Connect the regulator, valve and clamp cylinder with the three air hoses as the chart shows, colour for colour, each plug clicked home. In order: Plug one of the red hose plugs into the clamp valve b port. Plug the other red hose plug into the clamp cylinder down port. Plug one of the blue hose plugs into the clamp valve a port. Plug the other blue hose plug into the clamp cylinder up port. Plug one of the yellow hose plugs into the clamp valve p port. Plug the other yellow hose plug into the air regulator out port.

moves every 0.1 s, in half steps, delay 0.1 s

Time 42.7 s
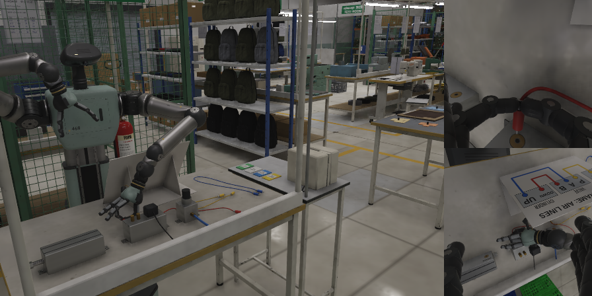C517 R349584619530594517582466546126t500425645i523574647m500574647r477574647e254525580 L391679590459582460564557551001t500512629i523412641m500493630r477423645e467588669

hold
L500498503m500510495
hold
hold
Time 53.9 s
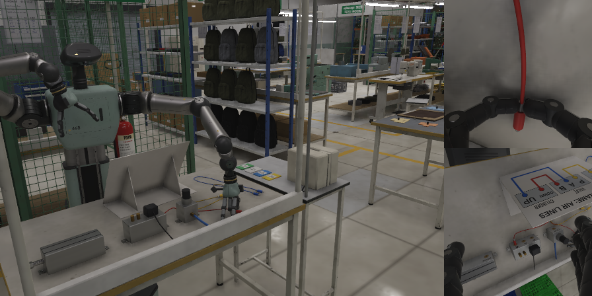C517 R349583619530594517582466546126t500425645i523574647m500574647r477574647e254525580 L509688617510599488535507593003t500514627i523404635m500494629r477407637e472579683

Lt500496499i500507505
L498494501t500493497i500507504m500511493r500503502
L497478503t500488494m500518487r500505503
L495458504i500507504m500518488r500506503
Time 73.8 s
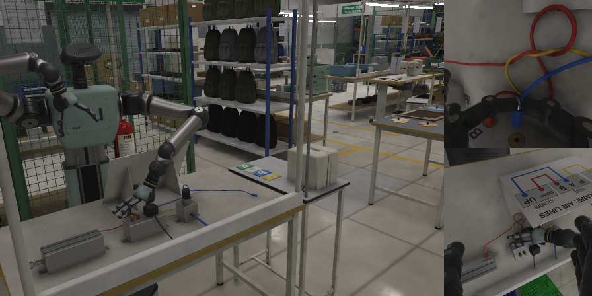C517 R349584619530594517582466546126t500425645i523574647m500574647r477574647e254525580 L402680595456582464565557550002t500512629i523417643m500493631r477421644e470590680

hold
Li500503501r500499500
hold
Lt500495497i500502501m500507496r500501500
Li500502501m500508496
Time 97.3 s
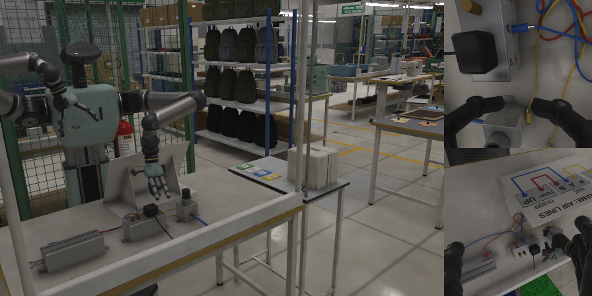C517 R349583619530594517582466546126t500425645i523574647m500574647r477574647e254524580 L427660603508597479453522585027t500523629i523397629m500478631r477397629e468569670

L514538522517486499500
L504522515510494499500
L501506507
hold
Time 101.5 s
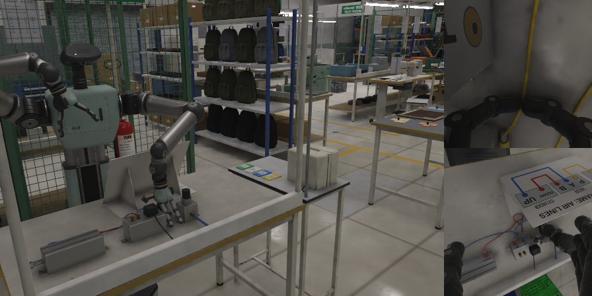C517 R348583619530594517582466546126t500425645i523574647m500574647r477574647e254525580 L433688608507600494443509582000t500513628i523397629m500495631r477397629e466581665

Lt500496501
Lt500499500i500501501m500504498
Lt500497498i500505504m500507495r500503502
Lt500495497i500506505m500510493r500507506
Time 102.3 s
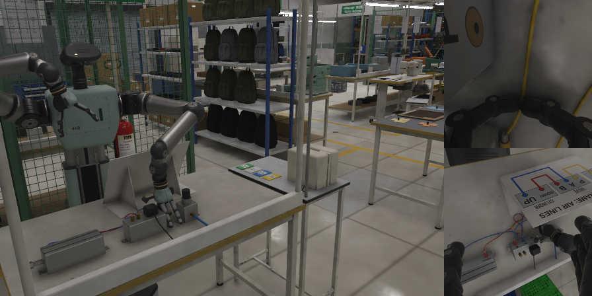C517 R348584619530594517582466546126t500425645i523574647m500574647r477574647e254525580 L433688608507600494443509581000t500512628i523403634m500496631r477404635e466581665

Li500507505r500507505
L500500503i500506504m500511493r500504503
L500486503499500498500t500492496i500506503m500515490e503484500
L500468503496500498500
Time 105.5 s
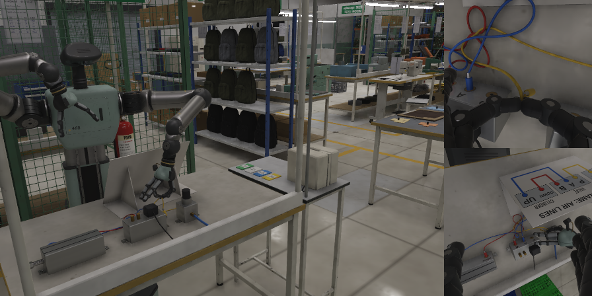C517 R349583619530594517582466546126t500425645i523574647m500574647r477574647e254525580 L429665611476595481575531559000t500512629i523422645m500497631r477411640e473569689

hold
hold
hold
hold
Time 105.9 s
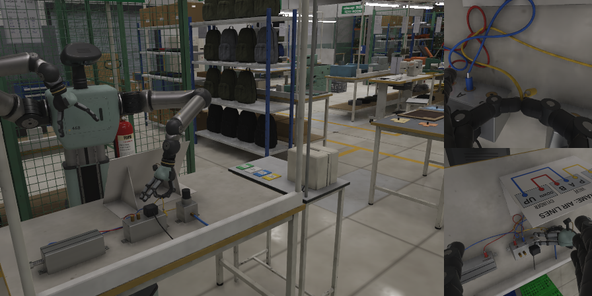C517 R349584619530594517582466546126t500425645i523574647m500574647r477574647e254525580 L429665611476595481575531559000t500512629i523422645m500497631r477411640e473569689

hold
hold
hold
hold
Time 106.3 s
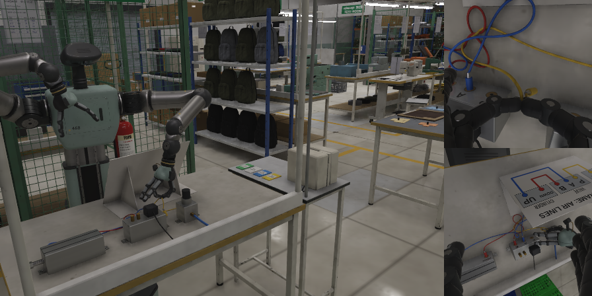C517 R349584619530594517582466546126t500425645i523574647m500574647r477574647e254525580 L429665611476595481575531559000t500512629i523422645m500497631r477411640e473569689

hold
hold
hold
hold
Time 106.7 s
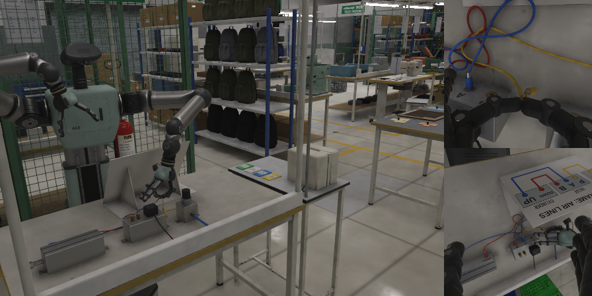C517 R349584619530594517582466546126t500425645i523574647m500574647r477574647e254525580 L429665611476595481575531559000t500512629i523422645m500497631r477411640e473569689

hold
hold
L498502501
L500514503502500496500
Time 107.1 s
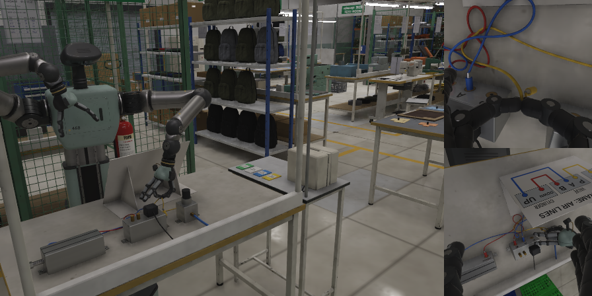C517 R349584619530594517582466546126t500425645i523574647m500574647r477574647e254525580 L429665611476595481575531559000t500512629i523422645m500497631r477411640e473569689

L498526504503500495500
L492530512506500495500
L484526524506502495500
L480520532506502495500
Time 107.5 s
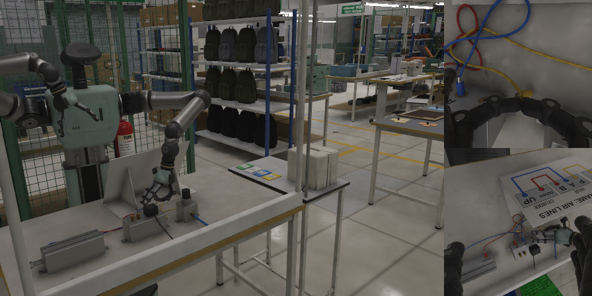C517 R349584619530594517582466546126t500425645i523574647m500574647r477574647e254525580 L428670612478596483576527559000t500512629i523422645m500497631r477411640e473571686

L477516538507500496500
L476518536507500496500
L477520532509500495500e496502480
L480524530508502494500e496500477
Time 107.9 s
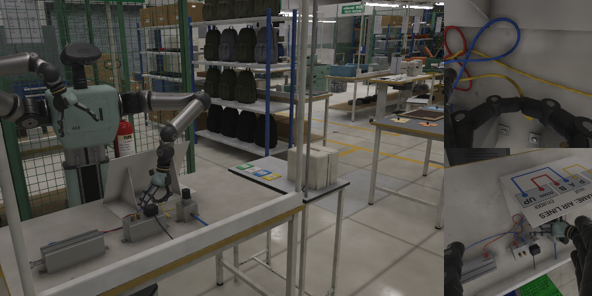C517 R349583619530594517582466546126t500425645i523574647m500574647r477574647e254525580 L424674620481598489577522560000t500512629i523422645m500497631r477411640e473573685

L484528524506502495500
L487532522506500495500
L490530516506500495500
L493528514505500496500
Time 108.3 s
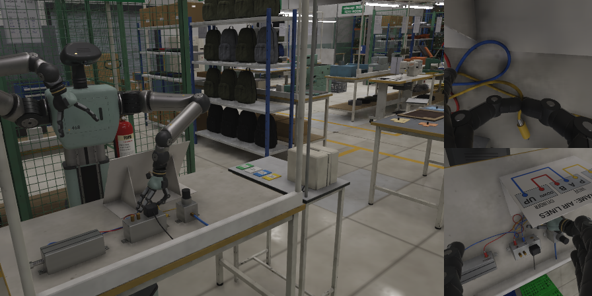C517 R349584619530594517582466546126t500425645i523574647m500574647r477574647e254524580 L420681625485599494578515561000t500512629i523422645m500497631r477411640e472574680

L493526511503500497500
L497514505
hold
hold
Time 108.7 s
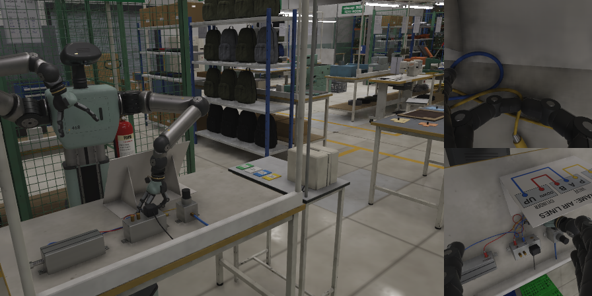C517 R349584619530594517582466546126t500425645i523574647m500574647r477574647e254524580 L419686627487599497578512561000t500512629i523422645m500497631r477411640e471577677

hold
hold
hold
Lt500495496i500494497m500507493r500497498
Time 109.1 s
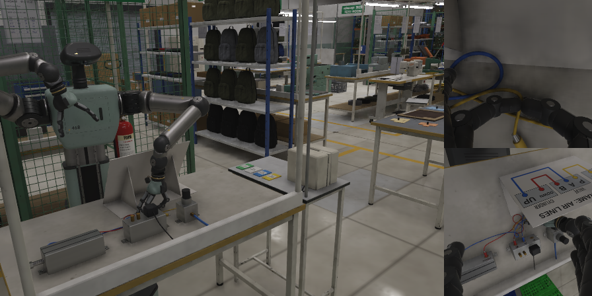C517 R349583619530594517582466546126t500425645i523574647m500574647r477574647e254524580 L419686627487599497578512561000t500512629i523422645m500497631r477411640e471577678

Lt500504499i500486492m500493498r500496497
Lt500510500i500482490m500483499r500489491
Lt500512501i500480486m500482500
Li500487490r500490492
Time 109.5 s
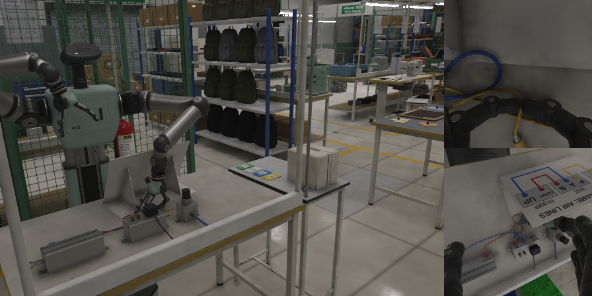C517 R349584619530594517582466546126t500425645i523574647m500574647r477574647e254524580 L419686627487599497578512561004t500514628i523411639m500492629r477408638e471577678

Lt500505501i500492493m500493501r500493494
Lt500502500m500498500r500494495
Lr500496496
hold
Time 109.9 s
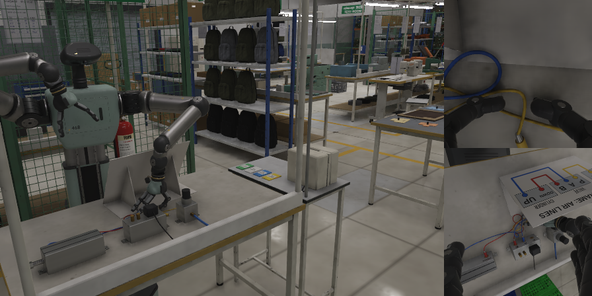C517 R349584619530594517582466546126t500425645i523574647m500574647r477574647e254524580 L419686627487599497578512561027t500523629i523398629m500479631r477400632e471577678

hold
Lr500497497
hold
Lr500496496
L498496501r500496496
L500486500
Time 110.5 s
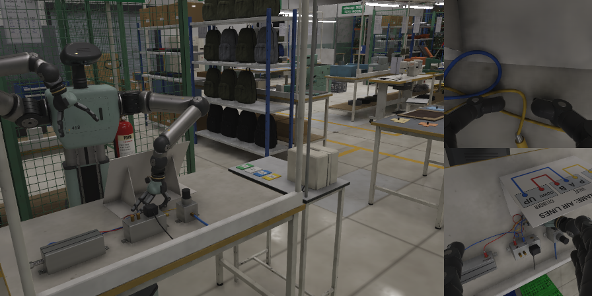C517 R349584619530594517582466546126t500425645i523574647m500574647r477574647e254524580 L419686627487599497578512561027t500523629i523397629m500479630r477400632e471577678

L503472495499498498500
L510462487496494495500
L515458477494488492500
L524462467490478488500
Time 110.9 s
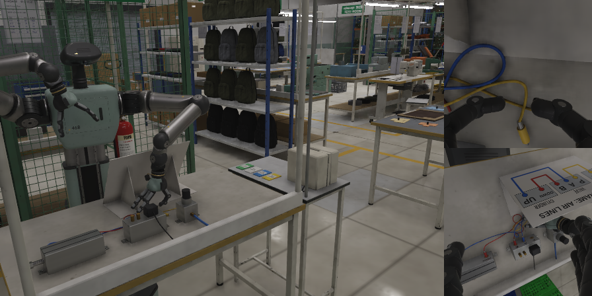C517 R349584619530594517582466546126t500425645i523574647m500574647r477574647e254524580 L421681625489599495577512562027t500523629i523397629m500479630r477400632e471574678

L531470456486472483500e494478484
L528478461486476483500e493486480
L517484473491482486500e493492480
L507492486495490494500
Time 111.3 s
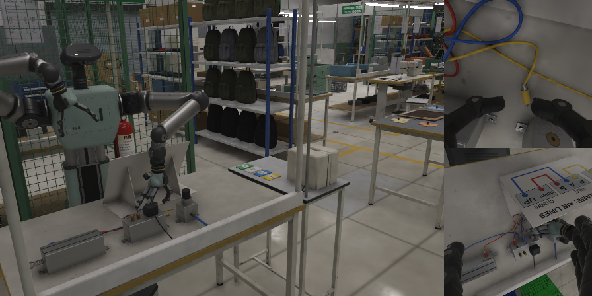C517 R349584619530594517582466546126t500425645i523574647m500574647r477574647e254525580 L427674617501599485566510574027t500523629i523397629m500479630r477400632e471571676

L503498497
hold
hold
hold
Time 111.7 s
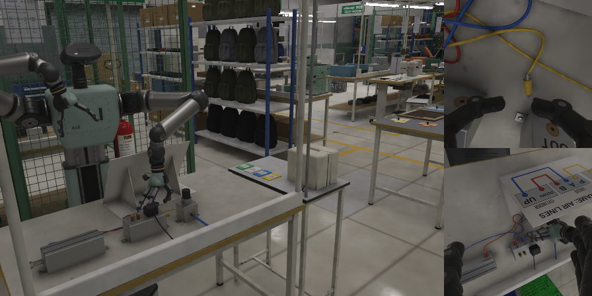C517 R349584619530594517582466546126t500425645i523574647m500574647r477574647e254524580 L428674615504598483563510577027t500523629i523397629m500479630r477400632e470570675

hold
L495514509
L493530514
L499544508
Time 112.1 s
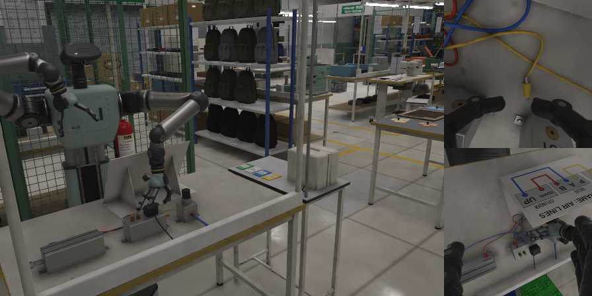C517 R348584619530594517582466546126t500425645i523574647m500574647r477574647e254524580 L428676616504599483563510577027t500523629i523397629m500479630r477400632e470571675

L506548500
L504542499
L503532500
L500522500499500498500
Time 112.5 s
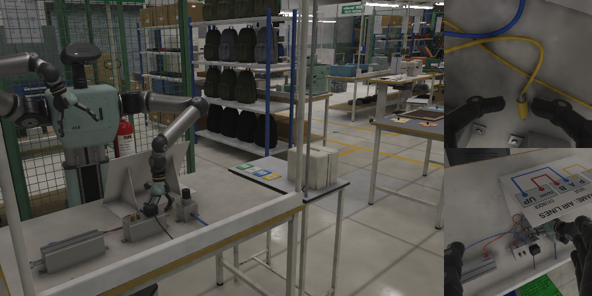C517 R349584619530594517582466546126t500425645i523574647m500574647r477574647e254524580 L429685616504599483563510577027t500523629i523397629m500479630r477400632e470577675

L498518501
L498510501
hold
hold
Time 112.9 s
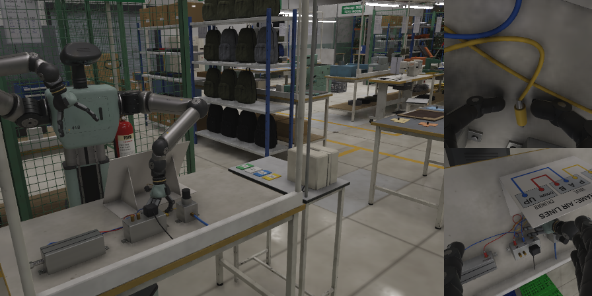C517 R348583619530594517582466546126t500425645i523574647m500574647r477574647e254524580 L429688616505598483563510577026t500522627i523397629m500479630r477400632e470579674

Lt500501503
Lt500500503m500501500r500497497
Lt500497502m500505500
hold
Lt500497502m500505500
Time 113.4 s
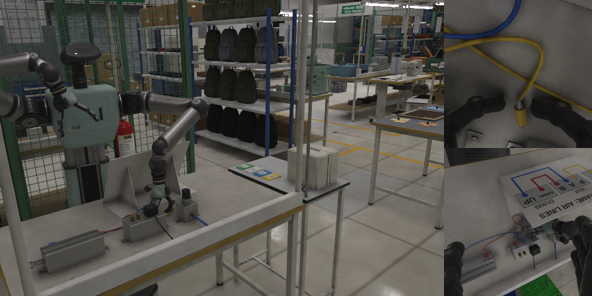C517 R348584619530594517582466546126t500425645i523574647m500574647r477574647e254525580 L429688616505598484563509577025t500522627i523397629m500480630r477401632e470579674

Lt500498502m500505500
Lm500505500
Lt500498502m500505500
Lt500498502m500505500
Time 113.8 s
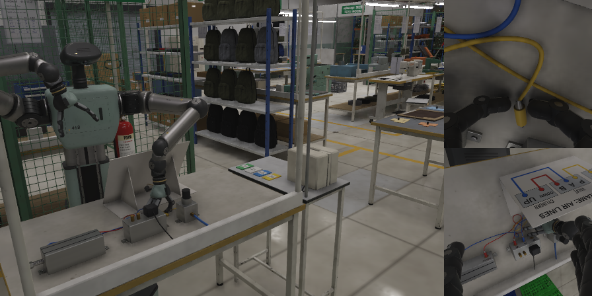C517 R349584619530594517582466546126t500425645i523574647m500574647r477574647e254525580 L429688616505598484563509577016t500519627i523397629m500486630r477401632e470579674

Lt500497502m500505500
Lt500497502m500505500
Lt500497502m500505500
Lt500501501m500501499
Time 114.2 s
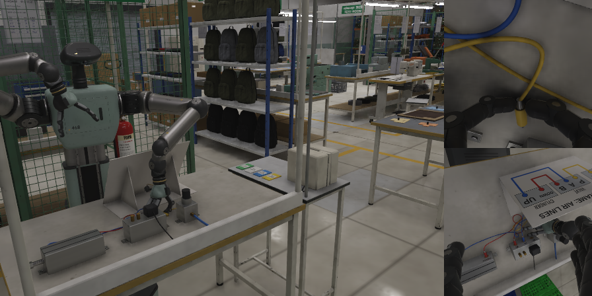C517 R349583619530594517582466546126t500425645i523574647m500574647r477574647e254524580 L429688616505598483563510577008t500517627i523397629m500491631r477401632e470579674

Lt500500501i500503503m500504497r500498498
Lt500498499i500505504m500506495r500501501
Li500506505m500507496r500505504
Lt500497500i500506505m500507497r500506505
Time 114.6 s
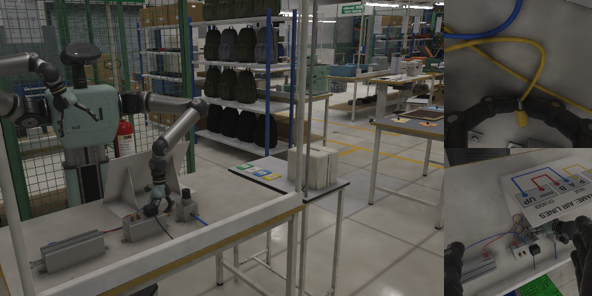C517 R349584619530594517582466546126t500425645i523574647m500574647r477574647e254525580 L429688616505598483563510577006t500516626i523399631m500492630r477402633e470579674

Li500506505m500506498r500506505
Lt500496501i500506505r500505504
Lt500496500i500507505m500506497
L497502500t500495499i500507504m500508496
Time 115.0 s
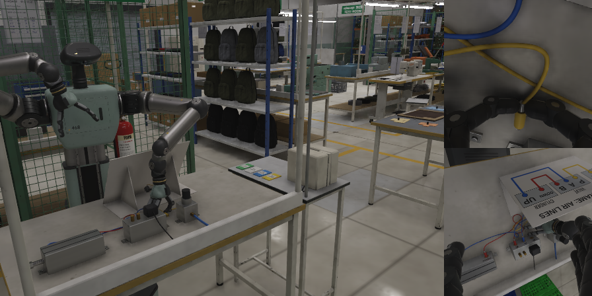C517 R348583619530594517582466546126t500425645i523574647m500574647r477574647e254524580 L429688616505598483563510577003t500516626i523406636m500494629r477408638e470579674

L497486500t500494499i500507504m500510495r500501501e499486496
L496466501498500501500t500493498i500507504m500510494
L489444499495504507500t500494498i500507504m500509495
L476434494489508515500t500496499i500507504m500506497
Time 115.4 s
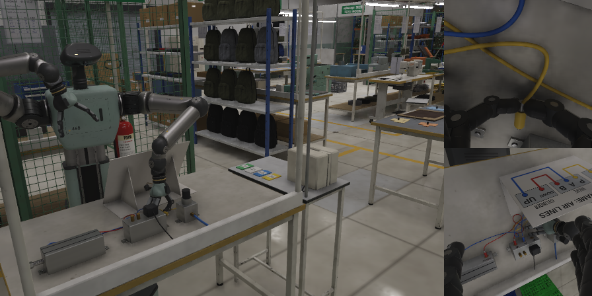C517 R349584618530594517582466546126t500425645i523574647m500574647r477574647e254525580 L429685616504598483563511577002t500515628i523412640m500495629r477411640e470576674

L452444477477518532500i500507504m500505498
L434460456465528548500
L439486449466530550500t500495498m500507496
L454510452472526544500t500494498m500508496e501534520
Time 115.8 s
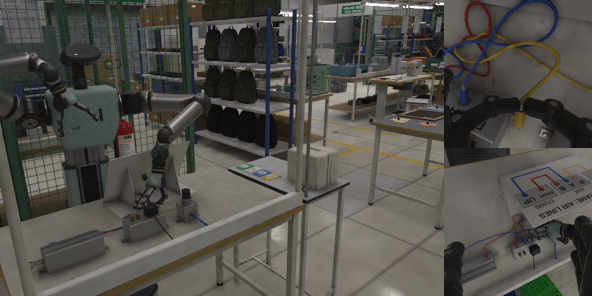C517 R348583619530594517582466546126t500425645i523574647m500574647r477574647e254525580 L418673610480593468567537564003t500515629i523420644m500495630r477411640e473576688

L473530468483516527500t500494497i500501500m500509495e497530497
L489536491t500493497m500511494
L496526501497500503500i500501500m500510495r500501500
Lt500496498i500501500m500506497
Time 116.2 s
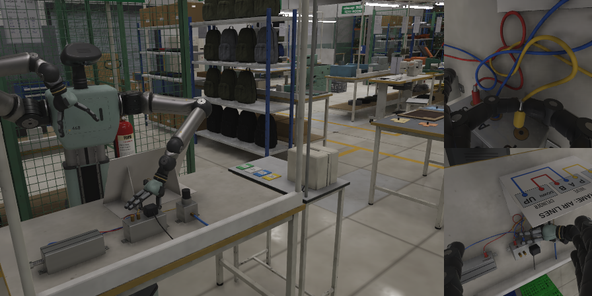C517 R349584618530594517582466546126t500425645i523574647m500574647r477574647e254525580 L412678603457582461565558550002t500514629i523422645m500495630r477411640e473582690

Li500499500r500501500
Lr500504502
Lt500495498m500507496r500505503
Lt500494497m500508495r500506503
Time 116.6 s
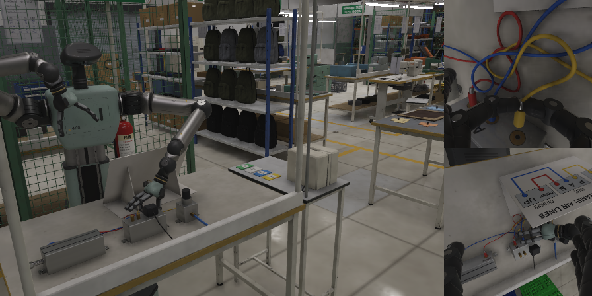C517 R349583619530594517582466546126t500425645i523574647m500574647r477574647e254525580 L412679603457581460564559550002t500515629i523421645m500495631r477413640e473583691

Li500501500r500505502
Lr500504502
Lr500504502
hold
hold
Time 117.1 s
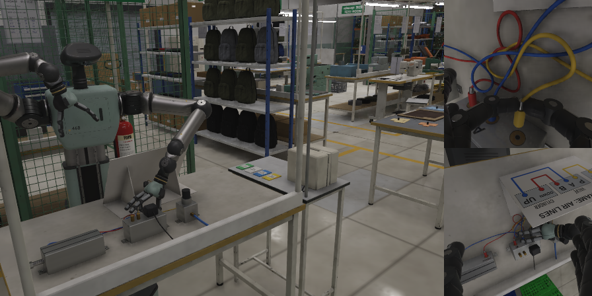C517 R349583619530594517582466546126t500425645i523574647m500574647r477574647e254525580 L412679603457581460564559550002t500514629i523422645m500495631r477420644e473583690

Li500490495r500490495
hold
Li500490494r500490494
Li500490494r500490494
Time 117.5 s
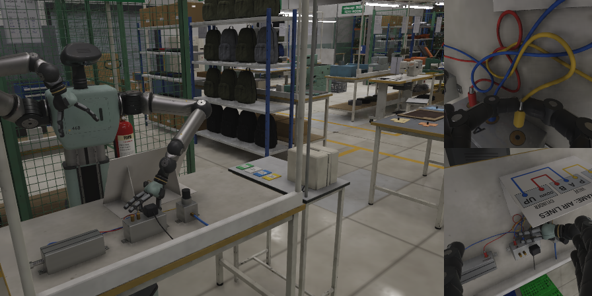C517 R349583619530594517582466546126t500425645i523574647m500574647r477574647e254525580 L412679603457581460564559550002t500514629i523414641m500495631r477413641e473583690

Li500491494r500491494
Li500491493r500491493
Li500492494
Li500492493r500497497
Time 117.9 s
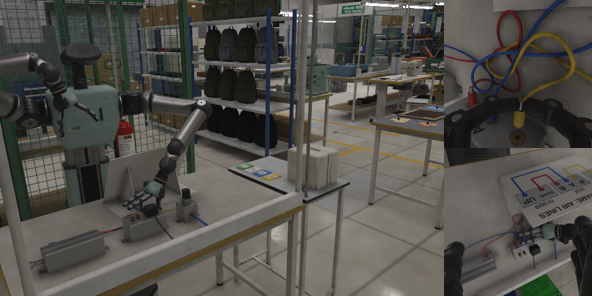C517 R349583619530594517582466546126t500425645i523574647m500574647r477574647e254525580 L412679603457581460564559550002t500514629i523404634m500495631r477403634e473583690

hold
hold
L505500491497494497500
L510502481496490495500
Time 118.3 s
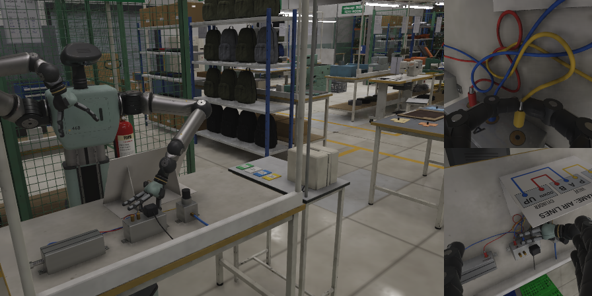C517 R349583619530594517582466546126t500425645i523574647m500574647r477574647e254525580 L412679603457581460564559550002t500514629i523401632m500495631r477405636e473583690

L510502481496492498500
L510500484
L511498485499498498500
L511496485
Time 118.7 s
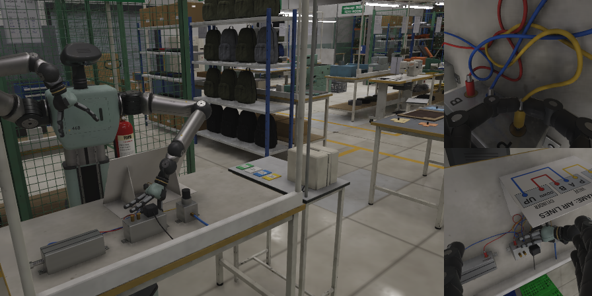C517 R349583619530594517582466546126t500425645i523574647m500574647r477574647e254525580 L414680599460581456562559552002t500514629i523401633m500495631r477405636e473584689

L514494483
L517492480i500496497r500496497
L520492478
L523492475m500506496
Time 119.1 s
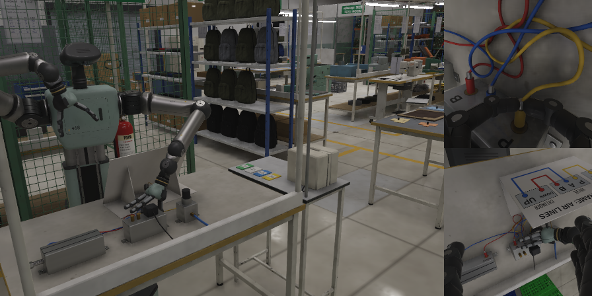C517 R348583619530594517582466546126t500425645i523574647m500574647r477574647e254525580 L415679597460581457562558552002t500514629i523400632m500495631r477404635e473584688

L519492479i500497497r500497497
L519492479r500497497
Lr500497497
hold
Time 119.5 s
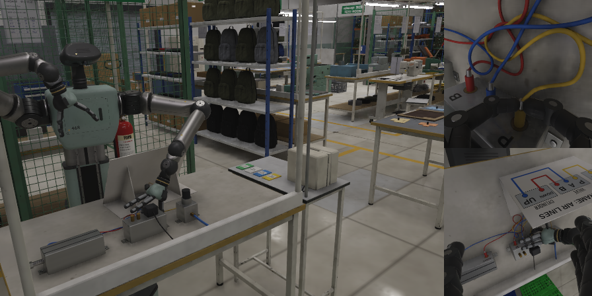C517 R348583619530594517582466546126t500425645i523574647m500574647r477574647e254525580 L416679597460581457563558552002t500514629i523397628m500495631r477403634e473584687

hold
hold
hold
L514492486
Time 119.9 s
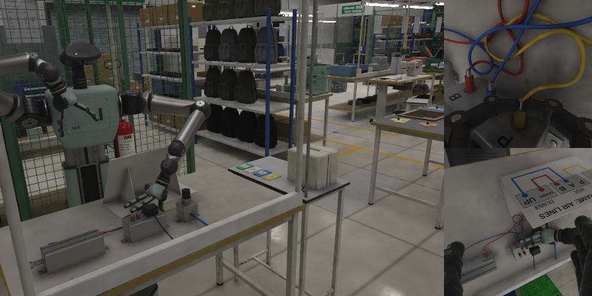C517 R348583619530594517582466546126t500425645i523574647m500574647r477574647e255525580 L416679597460581457563558552002t500514629i523396628m500495630r477403634e473584687

L509494492
L503498497
L498498504
Lr500496497
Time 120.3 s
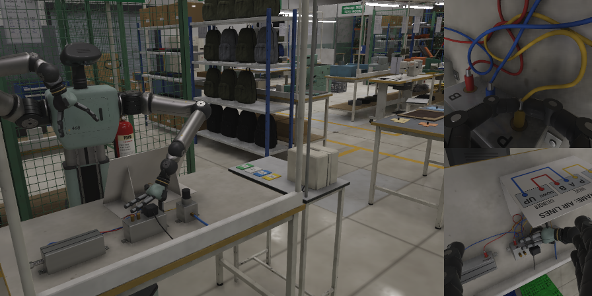C517 R349584618530594517582466546126t500425645i523574647m500574647r477574647e255525580 L416680597461581456562558552002t500514629i523396628m500494630r477403634e473584688

L497498503
hold
Lr500497497
Lm500506497r500497497
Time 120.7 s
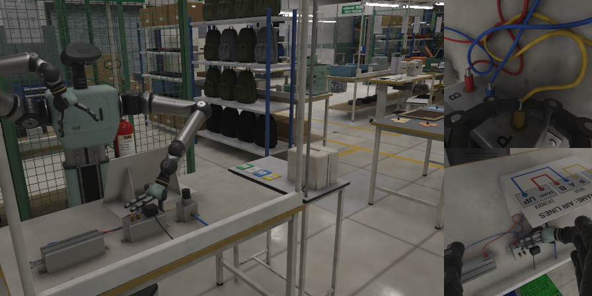C517 R349584619530594517582466546126t500425645i523574647m500574647r477574647e254525580 L416680597461581456562558552002t500514629i523396628m500494630r477400631e473584689

hold
hold
hold
Lt500499500i500501501m500493500
Lt500503500m500488500
